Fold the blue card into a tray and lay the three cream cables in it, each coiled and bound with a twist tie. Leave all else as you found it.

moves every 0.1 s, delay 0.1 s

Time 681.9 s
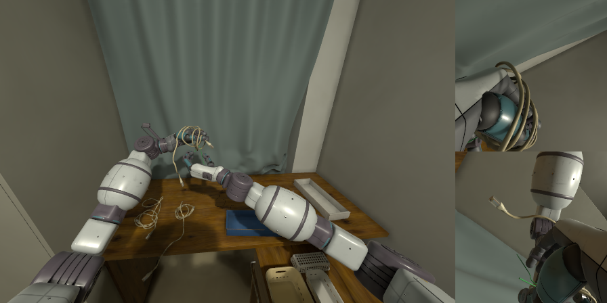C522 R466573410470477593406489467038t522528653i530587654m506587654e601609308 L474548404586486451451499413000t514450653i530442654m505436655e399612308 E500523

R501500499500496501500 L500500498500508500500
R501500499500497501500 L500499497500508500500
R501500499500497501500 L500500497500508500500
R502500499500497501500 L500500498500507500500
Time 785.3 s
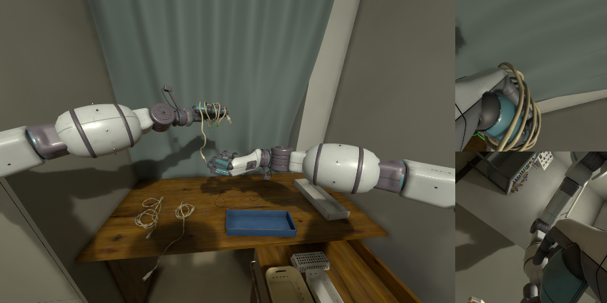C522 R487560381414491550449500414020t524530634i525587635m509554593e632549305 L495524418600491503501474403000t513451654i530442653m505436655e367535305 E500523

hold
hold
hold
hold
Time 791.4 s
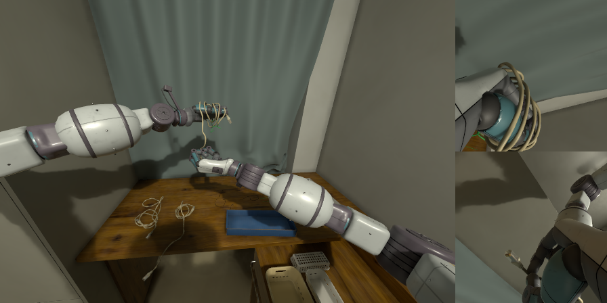C522 R470560401452463579415500448000t524546634i529564636m509555588e612595310 L494524418600491503501474403000t513451654i530442653m505436655e367535305 E500523

Rm500500496
Rm500500496
Rm500500496
Rm500500496
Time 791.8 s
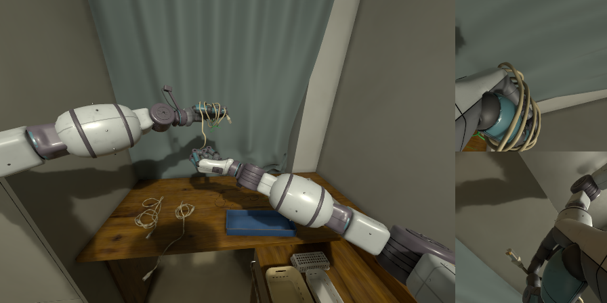C522 R470560401452463579415500448000t524546634i528564636m509555583e612595310 L494524418600491503501474403000t513451654i530442653m505436655e367535305 E500523

Rm500501497
hold
hold
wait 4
R504496486501499500500 L497503501495498498500
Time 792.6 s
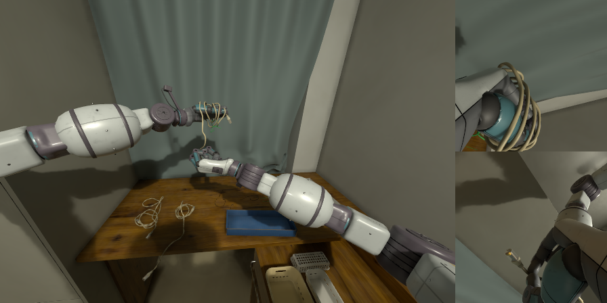C522 R470560401452463579415500448000t524546634i528564636m509556579e612595310 L494524418600491503501474403000t513451653i530442653m505436655e367535305 E500523

R507493473503498500500 L493506502489495496500
R511489467503498500500 L492506502486493495500
R512485468503498500500 L492506502486493495500t508489497
R513481472504497500500 L491508503485492495500t509488497i499502499m501505498
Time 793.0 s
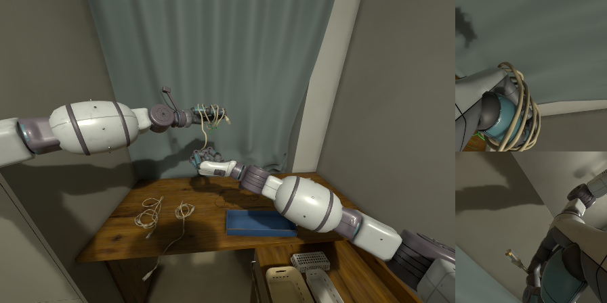C522 R472557392450461577416501446000t524546634i528564636m509556579e617595306 L492525419599487510504462408000t513451653i530442653m505436655e366526302 E500523

R512479477504496500500 L489510504483492495500t509486497i499503499
R512474484504496500500 L489509505483492495500t509485496i499504498
R511470489504497501500 L490510504483492495500t509484496i500505498m501506497
R511468496503497501500e511476502 L489509504482491495500t509484495
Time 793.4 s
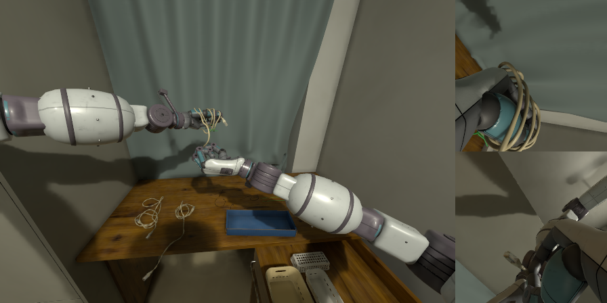C522 R477548382447457573418504443000t524546634i528564636m509556579e625590303 L488529421595482524510442419000t513450653i530442653m505436655e368509298 E500523

R509467502503496502500e507474505 L489508504482491494500
R507467510504496502500e501476508 L490507504483491494500
R503470516504497502500 L490508504483491495500e515471493
R500473522503497502500 L490508504483492495500e513477494
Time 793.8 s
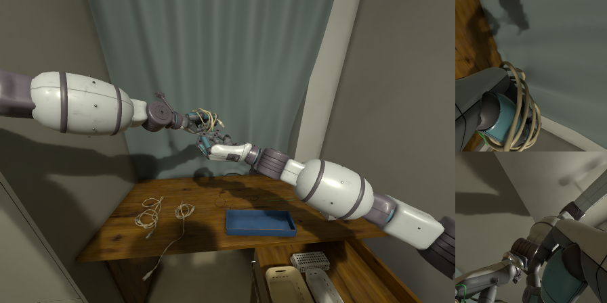C522 R481534382444452568421505439000t524546634i528564636m509556579e627580305 L483533424589482541512423438000t514450653i530442653m506436655e374494295 E500523

R497476526502497502500 L489509505483492495500t509486497i499504499e512481496
R495479529502498503500 L490506504484492495500t508487497i499503499m500506498e509486497
R493482530503498503500 L492505503485493495500t509486496i499504498e507491499
R491489532502498503500 L492508503486493495500t509484496i499505498m501507497e506494500
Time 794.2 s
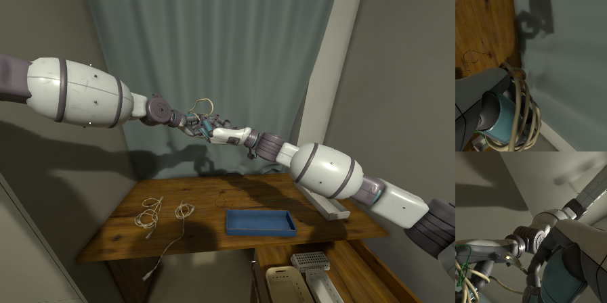C522 R480523392443448563423505436000t524546634i528564636m509556579e622574311 L478535425583486554512410459000t514450654i530442653m506436655e378487292 E500523

R490489531 L493505504487494496500t509488497i499503499m501505498e504496500
R493494520501500501500 L496503503492496498500t508490498i500502499e502498500
Lt508491498e501499500
hold
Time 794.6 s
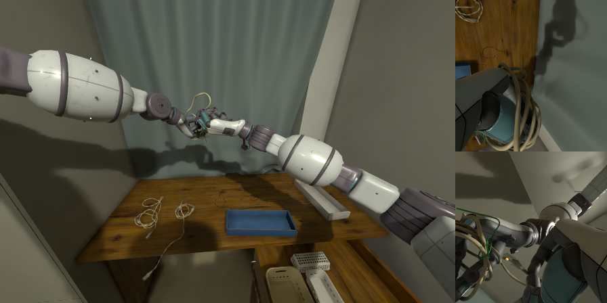C522 R477518403443445561425505434000t524546634i528564636m509556579e613571317 L475538427577491563509403476000t514450654i530442653m506436655e380485292 E500523

L501498498500500500500
Li499501500
hold
R499501501 L499502501
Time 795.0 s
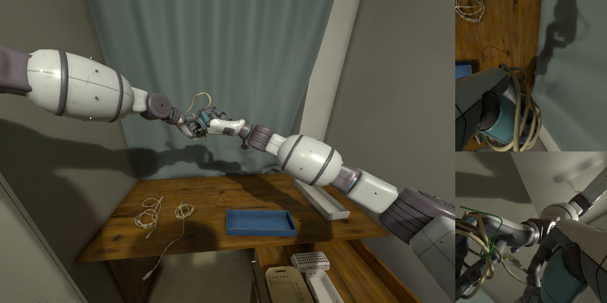C522 R477518404444444561425505435000t524546634i528564636m509556579e613571317 L475538427577492563509403476000t514451654i530442653m506436655e380485292 E500523

R499501501
hold
hold
hold
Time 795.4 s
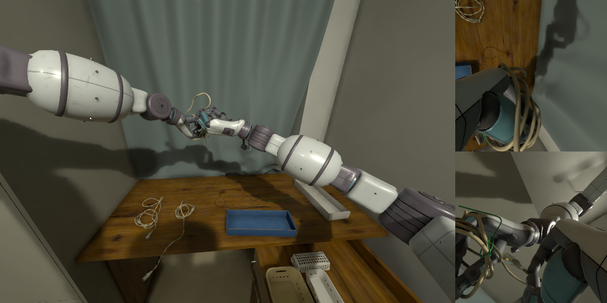C522 R477519404444444561424505435000t524546634i528564636m509556579e613571317 L475538427577492563509403476000t514450653i530442653m506436655e380485292 E500523

hold
hold
R500501501500493499500
R501501501500487498500
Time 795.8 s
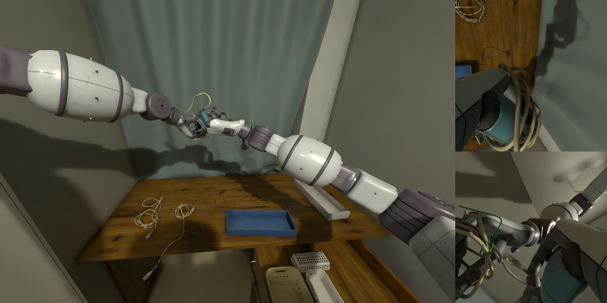C522 R477519404443444560425505434000t524546634i528564636m509556579e613571317 L475538427577492563509403476000t514450653i530442653m506436655e380485292 E500523

R502500502500484498500
R501500502500484498500
R500500502500484498500
R500500502500484497500
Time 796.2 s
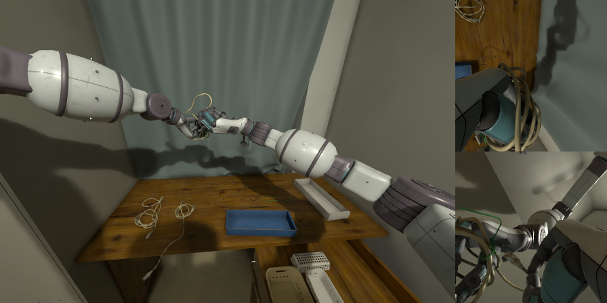C522 R477519404429446546442507419000t524546634i528564636m509556579e610565320 L475538427577492563509403476000t514450653i530442653m506436655e380485292 E500523

R500500502500484497500
R501499502501485498500e478485512
R500500501501490499500
hold
